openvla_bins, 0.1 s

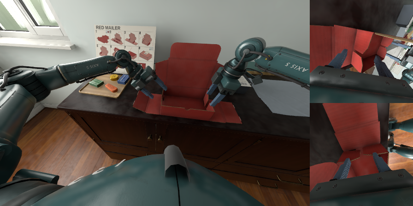R 256 -24 466, -16 66 73, -16 71 -68, 66. L 14 -53 503, 69 58 43, 70 -40 -58, 80. Base. Head 9 46. Camera 394, 0 -70 -72

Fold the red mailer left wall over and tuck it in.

128 128 128 128 128 128 154 120 125 127 130 122 134 184 128 128 128 128 128
